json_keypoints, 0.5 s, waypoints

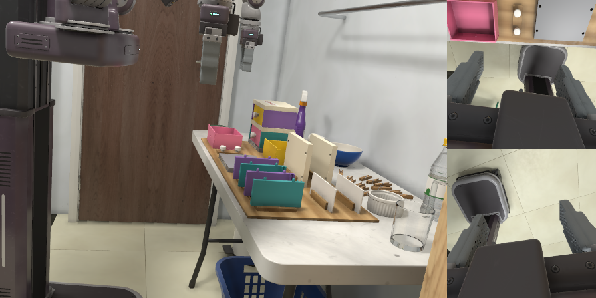R 342 -404 1066, 0 0 -100, 0 -100 0, 94. L 484 269 1060, 0 0 -100, 0 -100 0, 94. Base. Camera 320 -1226 1124, 8 97 -23, 99 -5 11
{"right": {"points": [341.6, -403.3, 1185.5, 341.6, -346.8, 1065.3, 341.6, -460.8, 1065.8]}, "left": {"points": [483.7, 269.2, 1179.8, 483.7, 211.8, 1060.0, 483.7, 325.8, 1059.6]}, "base": [0.0, 0.0, 0.000]}

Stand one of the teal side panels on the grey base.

{"right": {"points": [343.6, -406.6, 1183.5, 343.5, -349.9, 1063.4, 343.5, -463.9, 1063.6]}, "left": {"points": [485.7, 265.9, 1179.6, 485.6, 208.7, 1059.7, 485.6, 322.7, 1059.5]}, "base": [47.3, -85.8, -0.041]}
